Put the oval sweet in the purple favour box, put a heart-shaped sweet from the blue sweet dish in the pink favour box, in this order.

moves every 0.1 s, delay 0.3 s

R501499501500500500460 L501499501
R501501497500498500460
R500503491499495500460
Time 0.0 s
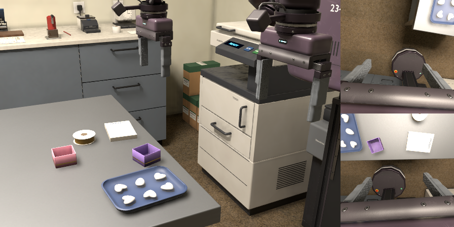C521 R491559478500600500452500588110e527477544 L550555399500600500452500588110e625475391

R499505482499490501460
R497508472498485502460
R496512462497480502460 L501500500
R495516454497476502468e495516460
R495520450497474502500e495521456
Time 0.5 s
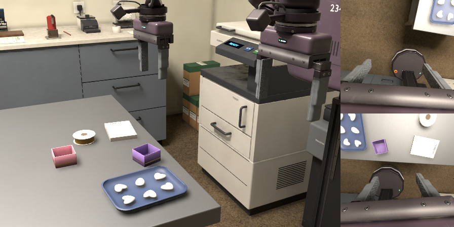C521 R490562470499600498439501580064e527478538 L550555400500600500452500588110e625475391

R495522449496472502500e496526455
R495523451496472502500
R495525454496473502500
R496527460496475503500e504532461
R497527467497478503500e503535468
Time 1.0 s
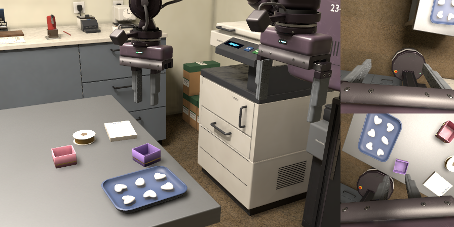C521 R487573443499600492409502541032e525489515 L550555399500600500452500588110e625475391

R498525478497482502500e503530475
R499523487497486501500e501525484
R499518494498491501500
R500512498
R501506501
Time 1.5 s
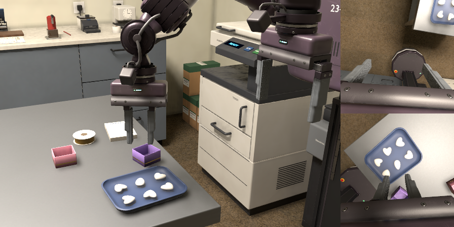C521 R485587427500599487400501505032e527502501 L551555399500600500452500588110e625475391

hold
hold
hold
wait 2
R501499504
hold
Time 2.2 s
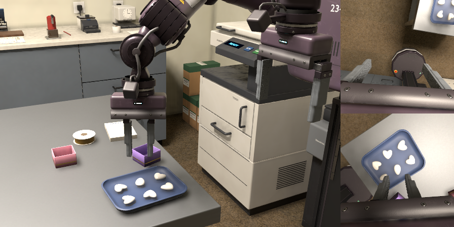C521 R485591425500599486400500500032e527506499 L550555399500600500452500588110e625475391

hold
R501499503
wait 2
R501504501
R501509500
R501516499500499500500
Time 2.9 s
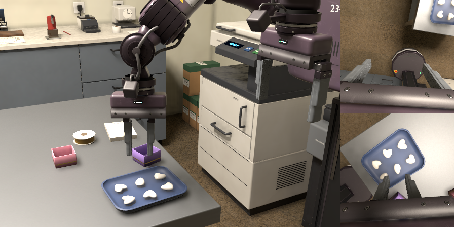C521 R485591426500599486400500500032e526506500 L550555399500600500452500588110e625475391

R501521498
R502523498
R500520499
R501516500e503519492
R502512500500499500500e503519491
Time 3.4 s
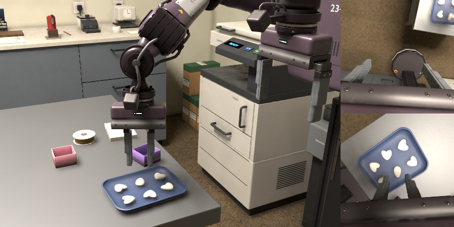C521 R485599424500599486400500499032e527512497 L550555399500600500452500588110e625475391

R501509501
R501505501
R501502502
hold
hold
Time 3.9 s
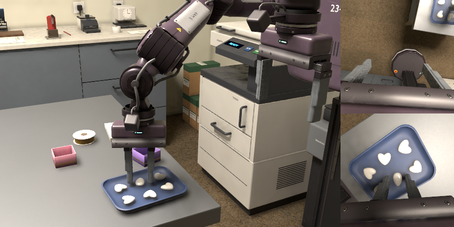C521 R485607423500599487400500498032e528518495 L550555399500600500452500588110e625475391

hold
R501499502499500500484
hold
hold
hold
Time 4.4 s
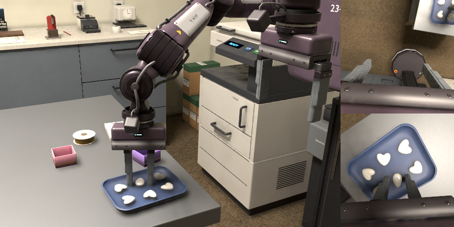C521 R485608423500599486400500498032e527519495 L550555399500600500452500588110e625475391

hold
hold
R501497503
R501492503
R501485503501503500500
R502477505502509500500
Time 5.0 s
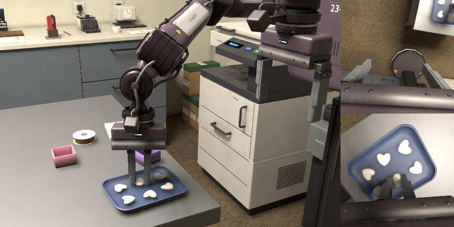C521 R485607423500599486400500498019e527519495 L550555399500600500452500588110e625475391

R503473511502516499500
R503474523503523498500
R502479535504528498500
R503488542504529498500
R503497543504528497500e485492529
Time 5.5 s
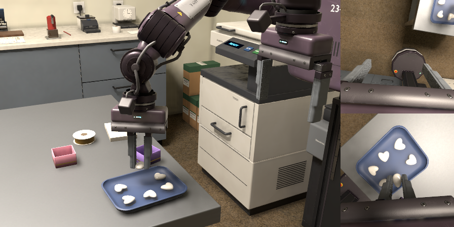C521 R485597426499599489401501516019e527514497 L551555399500600500452500588110e625475391

R504503538504525497500e490493523
R504505531504521498500e493498517
R503508524503517499500e494504511
R502510516502513499500
R502509509502508499500
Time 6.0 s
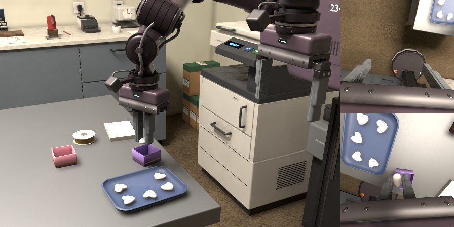C521 R486594446499600497422501563019e518507514 L550555400500600500452500588110e625475391

R501506505
R501503502500501500500
hold
hold
hold
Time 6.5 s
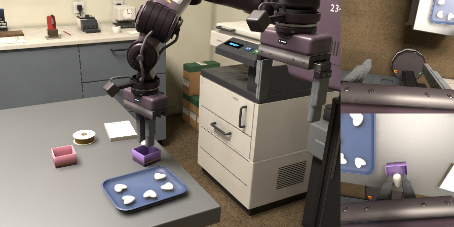C521 R487598452500600500434500575019e516509518 L550555399500600500452500588110e625475391

hold
hold
R501499500
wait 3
R500501501
R500503501
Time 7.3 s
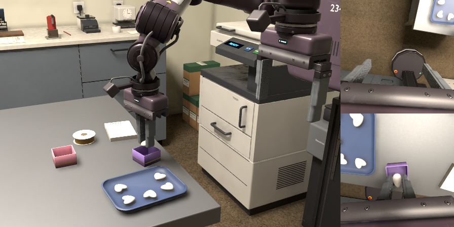C521 R487598452500600500434500575019e516509518 L550555399500600500452500588110e625475391

R501507501
R501510502
R500513502
R500514501
R501513501
R501509501
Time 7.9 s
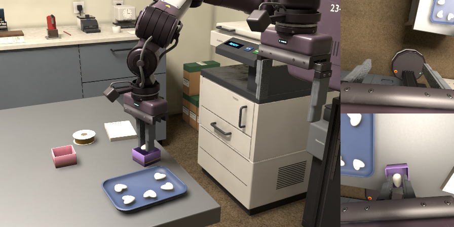C521 R486602451500600500434500575019e515512517 L550555399500600500452500588110e625475391

R501506501
R501504502
hold
hold
R501499501
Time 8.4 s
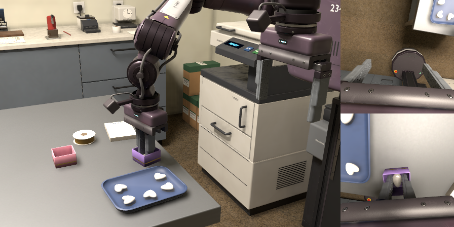C521 R486608451500600500434500575019e515514517 L550555399500600500452500588110e625475391

hold
R501499501500500500504
hold
hold
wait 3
R501498501
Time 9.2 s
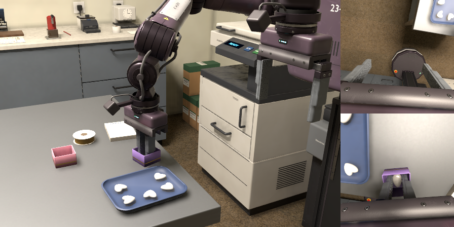C521 R486608451500600500434500575023e515515517 L550555399500600500452500588110e625475391

R501494501
R501488501
R501477502
R502469499499499500500
R508466487498497502500e507482493
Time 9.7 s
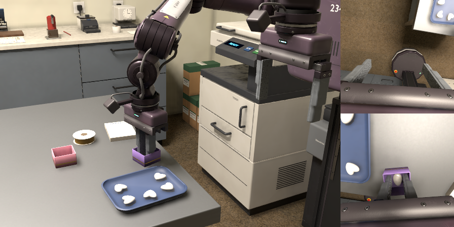C521 R486606451500600500434500575023e515513517 L550555399500600500452500588110e625475391

R515470473497496503500e513478483
R519481462496495504500e516485474
R522492457496494504500e516497469
R521499459497495503500
R517500465497496503500
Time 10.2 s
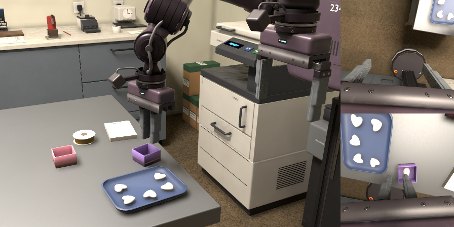C521 R492591440496600495430500571023e520503512 L551555400500600500452500588110e625475391

R514501473497496503500
R512502480497497502500
R508502488
R504502493499499501500
R502501498
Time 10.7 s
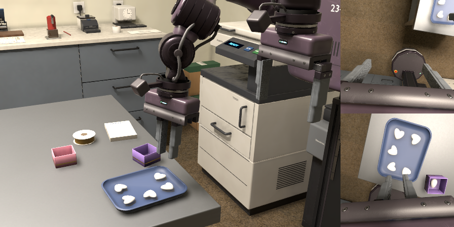C521 R500591422491599490424500565023e526506500 L550555399500600500452500588110e625475391

hold
hold
hold
hold
R500501501500500500511
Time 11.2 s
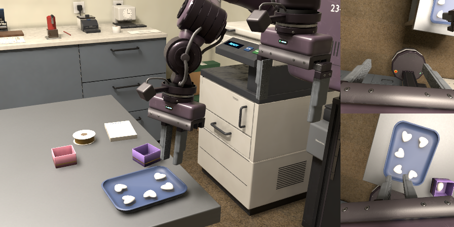C521 R501592420491599489424500565023e527507498 L550555399500600500452500588110e625475391

R500504501
R500508501
R499512501
R498516500
R498518500
R499519500
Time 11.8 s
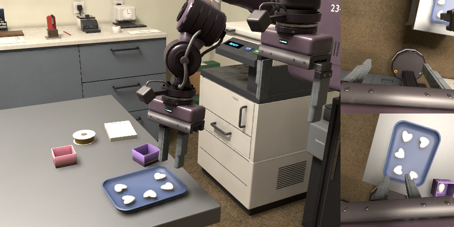C521 R501595419491599489424500565034e527509497 L551555399500600500452500588110e625475391

R499517499
R500513500
R500510501
R499507501
R499504501
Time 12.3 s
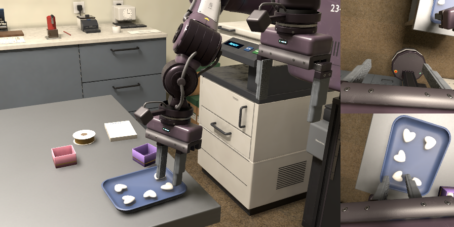C521 R500605418491599490424500565034e528515495 L550555399500600500452500588110e625475391

hold
hold
hold
R501499502
hold
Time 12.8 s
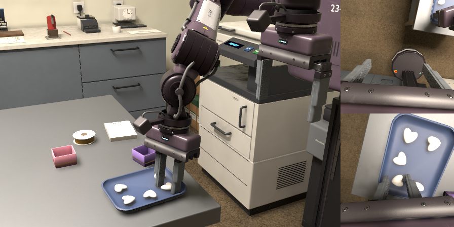C521 R500608418491599489424500565034e528517494 L550555399500600500452500588110e625475391

R501499503
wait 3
R501499502500500500484
Re503498497
hold
hold
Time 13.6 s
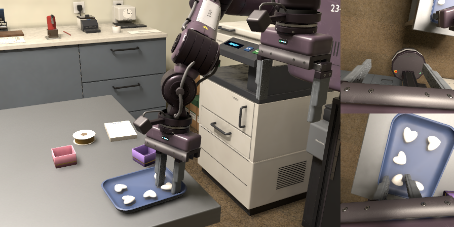C521 R500608418491599489424500565034e528517495 L550555399500600500452500588110e625475391

hold
hold
R500496502
R501490502
R498481503499501500500
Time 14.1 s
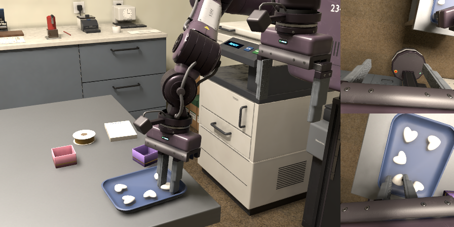C521 R500608418491599489424500565023e528516494 L550555399500600500452500588110e625475391

R493471505498504502500
R481468511497506503500
R465475520497508504500
R453486525496509505500
R448495527496510505500
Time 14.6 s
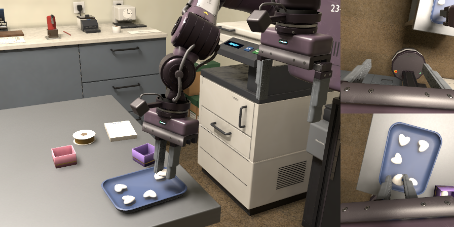C521 R495596420487598487427499569023e526509499 L551555399500600500452500588110e625475391

R448498527496510505500e490504515
R448499527496509506500e492503514
R448498528496509506500
R449498528496510506500
R451500527496509505500
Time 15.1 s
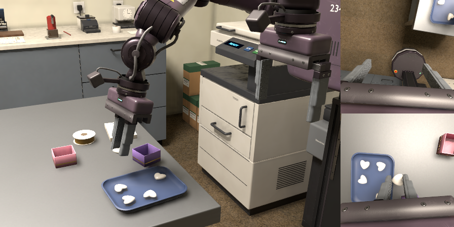C521 R467593434476596484441499581023e519509510 L550555399500600500452500588110e625475391

R456503524496508505500
R463504520497507504500
R472507515498506504500
R483509510498504503500
R492509506
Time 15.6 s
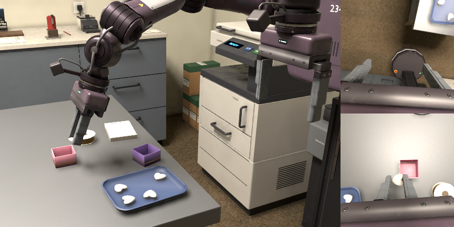C521 R441594447465592482455500589023e516515514 L550555399500600500452500588110e625475391

R498506504
hold
hold
R502499502
hold
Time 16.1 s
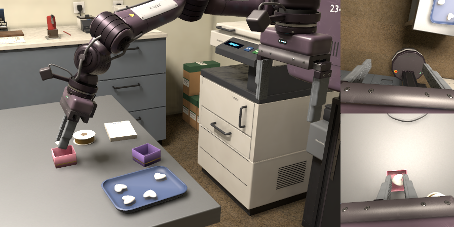C521 R436598449462591482458500591023e516519513 L550555399500600500452500588110e625475391

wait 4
R503500501
R503502501
R502504501
R502505501
R502505502
R502504502
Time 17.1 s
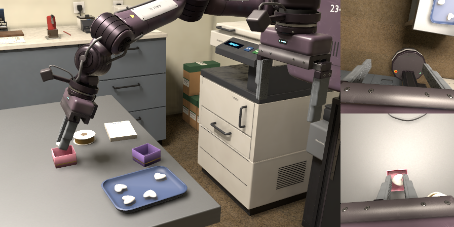C521 R436599449462591482458500591023e516519513 L550555399500600500452500588110e625475391

R502504502
R502504501
R502505501
R502505502
R502505502
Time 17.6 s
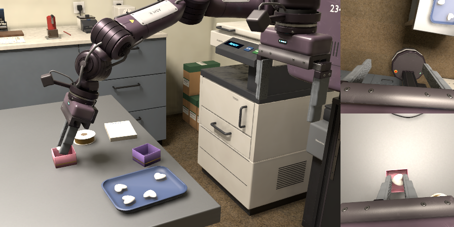C521 R436602449462591482458500591023e516521513 L550555399500600500452500588110e625475391

R502504502
R502504502
R502504502
R502503502
hold
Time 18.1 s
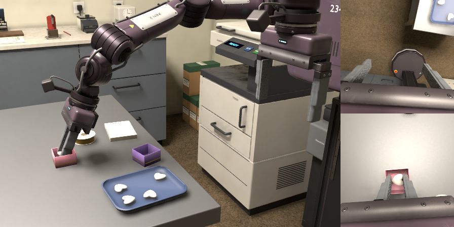C521 R436605449462591482458500591023e516523512 L550555399500600500452500588110e625475391

hold
hold
R502499502500500500510
R502499502500500500503
hold
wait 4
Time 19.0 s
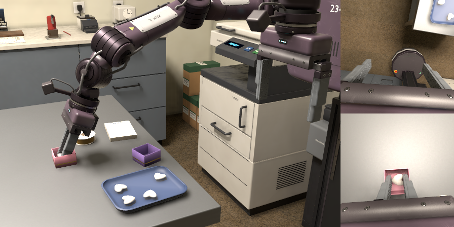C521 R436606449462591482458500591026e516524512 L550555399500600500452500588110e625475391

hold
R502499502500501500497
hold
hold
hold
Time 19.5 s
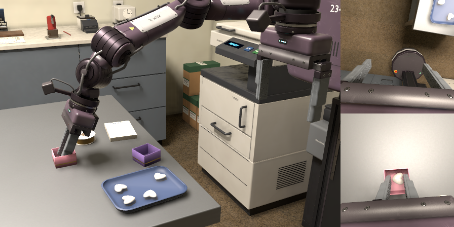C521 R436606449462591482458500591023e516524512 L550555399500600500452500588110e625475391

R502498502
R502494502
R502488502
R502481502
R503473502
R507466505
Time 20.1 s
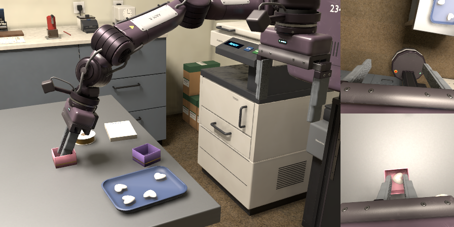C521 R436604449462591482459500591023e516522512 L550555399500600500452500588110e625475391

R511462507
R514464507
R513470507
R510480505
R506488503
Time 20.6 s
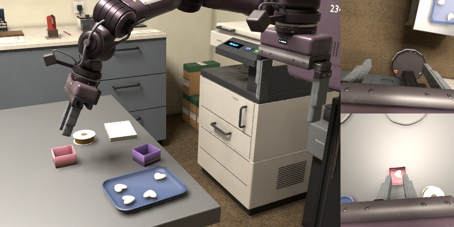C521 R440586451462591482459500591023e515511520 L550555399500600500452500588110e625475391

R503495502
hold
hold
hold
hold
